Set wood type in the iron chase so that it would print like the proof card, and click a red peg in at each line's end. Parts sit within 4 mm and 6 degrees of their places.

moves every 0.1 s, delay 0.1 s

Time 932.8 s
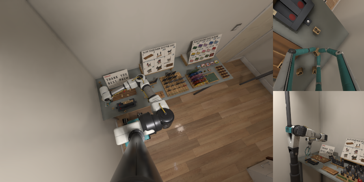C569 R411777313487598483414480454016t500482699i504503698m483510699e510688346

R496504487541484493500i500501500m505493498
R497507491532487494500
R498509494521492496500
R499510497i499499500m505495498
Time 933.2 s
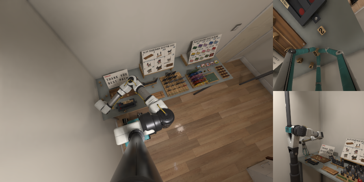C569 R411779312493597524423510437016t500482699i504503697m483510699e493681340

R500509499t500503499i500499500m504495498
R500507499
hold
Rt500504499
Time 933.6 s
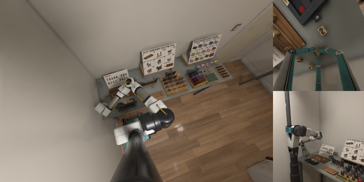C569 R411782312493595530424515436016t500481699i504502698m483510699e489682337

Ri499500500m505495498
hold
hold
Rt500502500m502497499
R500498499t500499500i501500500m499500500
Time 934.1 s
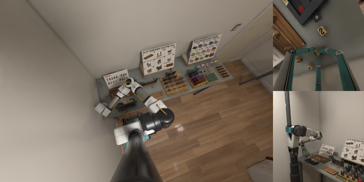C569 R411782312493595530424515436016t500481699i504503698m483510699e489683337

hold
Rt500498500i502501500m499501500
Rt500498500i503502500m498501500
R500497499t500497500i503502500m497501500
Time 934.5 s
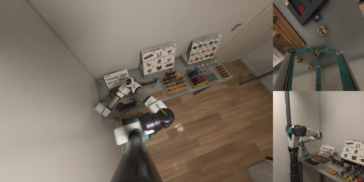C569 R411782312493595530424515436019t500480699i505503698m482511699e489682337

R501494498t500493500i511507501m494503500
R501489496t500495500i515508501m496502500
R501481493t500498500i513507501m498501500e498488503
R501475491i507504501
